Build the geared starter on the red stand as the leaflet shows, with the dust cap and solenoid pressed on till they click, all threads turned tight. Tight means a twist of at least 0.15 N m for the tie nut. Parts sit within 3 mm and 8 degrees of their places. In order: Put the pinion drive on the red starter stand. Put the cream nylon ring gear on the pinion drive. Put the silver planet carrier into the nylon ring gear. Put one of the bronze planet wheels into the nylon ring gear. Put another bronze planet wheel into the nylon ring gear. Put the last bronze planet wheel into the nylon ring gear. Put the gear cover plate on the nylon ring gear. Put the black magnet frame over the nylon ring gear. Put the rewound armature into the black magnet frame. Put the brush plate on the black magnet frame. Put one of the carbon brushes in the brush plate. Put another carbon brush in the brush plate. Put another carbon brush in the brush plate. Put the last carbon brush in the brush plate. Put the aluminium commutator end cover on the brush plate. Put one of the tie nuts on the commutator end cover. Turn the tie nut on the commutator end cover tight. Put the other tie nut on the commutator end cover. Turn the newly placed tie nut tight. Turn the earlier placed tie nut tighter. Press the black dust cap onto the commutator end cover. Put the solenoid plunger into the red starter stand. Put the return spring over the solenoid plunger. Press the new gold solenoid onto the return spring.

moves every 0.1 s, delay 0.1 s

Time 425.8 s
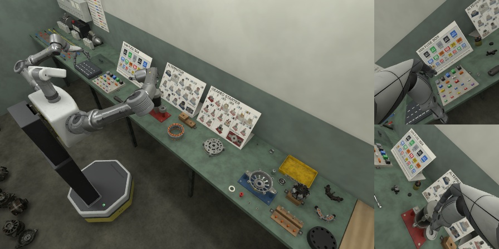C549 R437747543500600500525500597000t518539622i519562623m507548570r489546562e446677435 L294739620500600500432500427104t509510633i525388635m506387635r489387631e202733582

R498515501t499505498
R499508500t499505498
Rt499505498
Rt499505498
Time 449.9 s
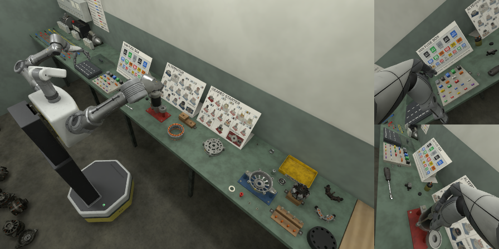C549 R436757544500600500498500600000t518539622i519562623m507549568r489547560e439665443 L294739620500600500432500427104t509510633i525388635m506387635r489387631e202732582

Rt500499500i500501500
Rt500497500i500502500
Rt499495499i499504499
Rt499497500
Ri500503500m500499504r500498503
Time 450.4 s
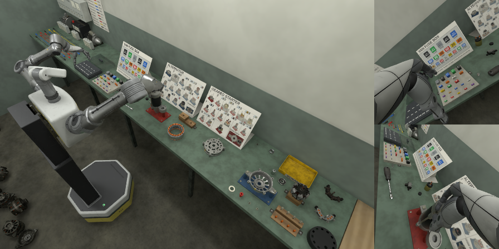C549 R436757544500600500498500600005t517536621i519564623m507549568r489547560e439665443 L294739620500600500432500427104t509510633i525388635m506387635r489387631e202733582

Ri500502501m500498507r500497507
Rm500498508r500497507
Rt500499501m500500507r500499506
Rm500501505r500500504
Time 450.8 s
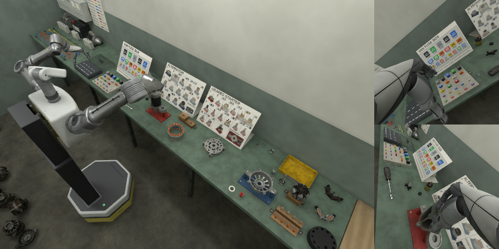C549 R436757544500600500498500600007t517534622i519568623m507546574r489543567e439665443 L294739620500600500432500427104t509510633i525388635m506387635r489387631e202733582

Rm500500502
R500499499500499500500m500500502r500500502
R499499499500493500500
R499498499500484500500
